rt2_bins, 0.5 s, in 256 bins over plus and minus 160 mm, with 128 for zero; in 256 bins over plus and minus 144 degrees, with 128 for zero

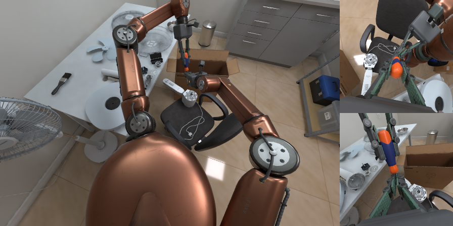R 487 511 946, 11 82 -56, 99 -13 0, 3. L 492 560 1015, -7 -55 -83, -94 -25 24, 27. Camera 146 56 1517, 18 39 -90, 90 -43 0

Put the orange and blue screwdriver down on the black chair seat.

0 128 128 128 128 128 128 254 128 128 128 128 128 128 155
